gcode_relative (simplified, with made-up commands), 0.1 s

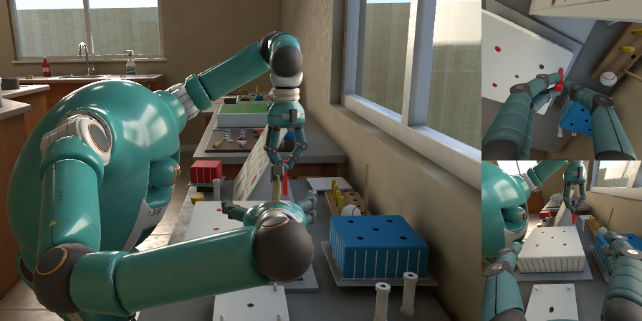R 475 -262 211, -28 95 -14, 96 28 0, 126, tips 0 -73 145, 12 72 146, -12 71 147. L 450 34 203, 1 0 -100, 81 59 1, 0, tips 0 9 145, 12 -9 146, -12 -7 146. Base. Camera 623 -939 474, -27 93 -26, 96 28 -2

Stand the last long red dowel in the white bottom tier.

T2 G91 G1 X-10.3 Y-9.4 Z-4.3 A0.0 B0.0 C0.0 S0.0
